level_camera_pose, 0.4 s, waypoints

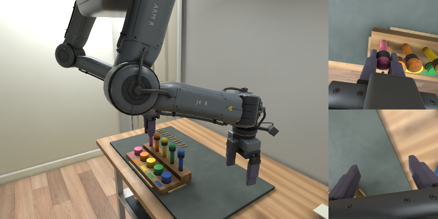R 234 402 581, 2 100 1, 29 0 -96, 94. L -67 404 878, -1 100 -1, 53 0 -85, 26. Base. Camera 527, 0 32 95, 100 1 0
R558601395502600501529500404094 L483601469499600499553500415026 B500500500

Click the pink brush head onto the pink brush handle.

R558600395 L483601469498600499553500415040
